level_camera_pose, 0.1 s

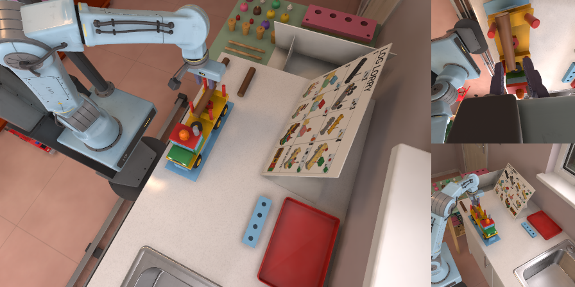R -81 580 445, 0 100 0, 90 -1 -43, 31. Base. Camera 769, -6 92 38, 100 6 0
R480645361500600500590499457031 B500500500

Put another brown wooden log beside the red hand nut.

R490647370500600500590500457031
